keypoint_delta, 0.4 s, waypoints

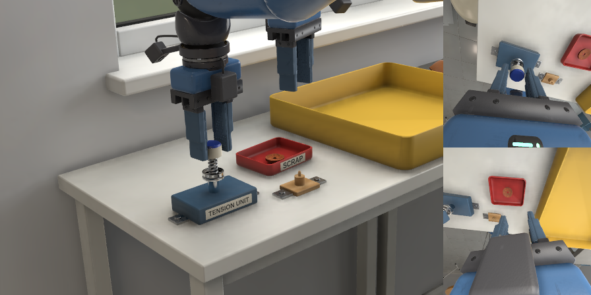R 104 328 1169, 0 100 0, 54 0 84, 44. L -36 375 1000, 0 100 0, 72 0 70, 37. Base. Camera 472, -2 35 94, 100 5 0

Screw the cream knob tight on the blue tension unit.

R500500500500500500500500500 L501501499475499516524499486 B500500500
